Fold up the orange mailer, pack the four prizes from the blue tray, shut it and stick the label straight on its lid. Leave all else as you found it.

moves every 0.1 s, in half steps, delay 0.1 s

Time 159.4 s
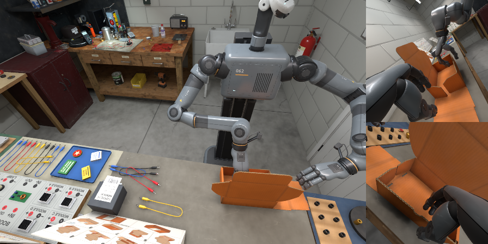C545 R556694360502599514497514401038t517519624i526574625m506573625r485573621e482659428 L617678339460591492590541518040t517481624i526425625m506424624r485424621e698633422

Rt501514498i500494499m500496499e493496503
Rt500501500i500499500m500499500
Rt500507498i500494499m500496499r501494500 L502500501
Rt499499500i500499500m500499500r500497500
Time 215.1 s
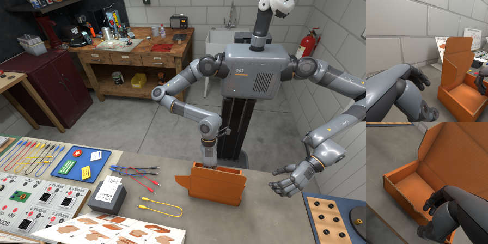C545 R522687367504597524495524403033t517522623i526572624m506572624r485571621e461643447 L583670337439577519550518585052t517487624i527419624m506419625r484419621e693620403

R468472506495514501500 L521504524483524485500t500493500i500504500m500502500
R454486507492520505500e481476531 L522504525483524485500t500498500i500501500m500501500r500503500
R448490508492522505500 L522504525482524487500t501492499i500505500m500503500r500502500
R450490509492522505500 L522506525482526487500t500499500i500501500m500501500r500503500
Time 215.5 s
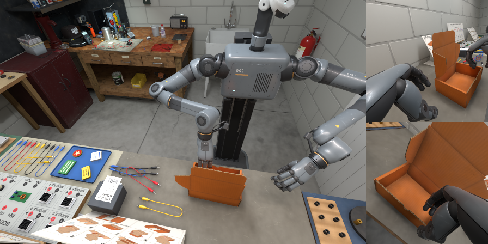C545 R516680368504598520486520403033t517522623i526572624m506572624r485571621e457638451 L589672341451585519566522572045t517483624i526422624m506420625r484420621e695613405

R450490509492522505500 L523506523483524485500t500496500i500503500m500502500
R451490508492524505500 L523506523483524485500t500501500i500501500r500502500
R449488507492524505500 L521506524482524484500t500502500i500501500m500502500
R448490508492522505500 L522506525482524484500t499500500m500501500r500502500
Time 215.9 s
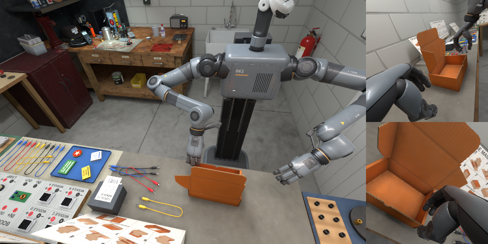C545 R505678370504599513469514406033t517522623i526572624m506572624r485571621e455633459 L594673347463592514580523556040t517480623i526424624m506422625r485422621e697610408

R450490509492522505500 L522506525482524487500t500501500m500502500
R451490508492522505500 L522506525482524487500m500501500r500503500
R451490508492522505500 L522506525483524485500t501495500i500503500m500502500
R451490508492522505500 L523506523483524485500t500498500i500502500m500502500r500502500
